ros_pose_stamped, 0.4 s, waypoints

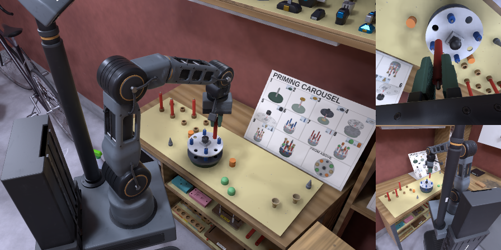R 389 144 214, -1 0 -100, -96 29 1, 13. Base. Camera 79 -675 922, 19 74 -64, 97 -26 -2
pose: {position: {x: 0.3888, y: 0.1440, z: 0.2137}, orientation: {x: 0.596, y: -0.803, z: -0.004, w: 0.002}}
gripper: {position: 0.0127}
base: {forward: 0.0000, left: 0.0000, turn_left: 0.000}

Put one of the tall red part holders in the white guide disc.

pose: {position: {x: 0.3899, y: 0.1356, z: 0.1736}, orientation: {x: 0.596, y: -0.803, z: -0.001, w: 0.004}}
gripper: {position: 0.0004}
